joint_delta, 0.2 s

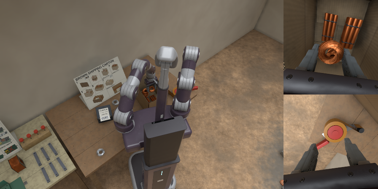R joints 28 14 13 129 1 16 -1, 343 -336 221, 13 -6 -99, 46 89 0, 64. L joints -38 39 18 86 5 35 46, 410 -98 157, 0 -6 -100, -21 98 -6, 55. Torso joints 772. Base. Camera -652 250 1494, 60 -15 -78, -25 -97 -1

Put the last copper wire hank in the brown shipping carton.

R501501500499501500498500 L494562518466506450499494 B500500500
